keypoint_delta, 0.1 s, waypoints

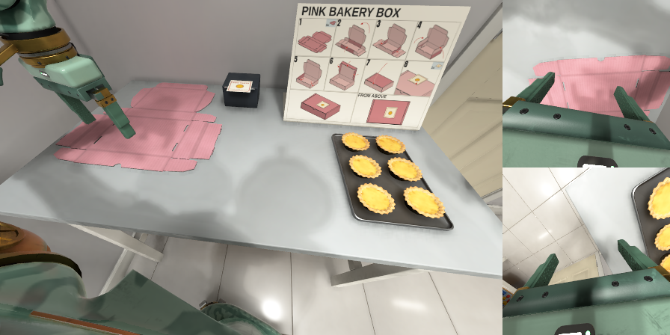R 528 245 136, 0 100 0, -92 0 40, 110. L -302 214 290, 0 100 0, -92 0 40, 110. Base. Head 23 51. Camera 338, 0 78 63, 100 0 0

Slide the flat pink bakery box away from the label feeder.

R500500501499500499499500499 L500501501500500500500499500 B499521439
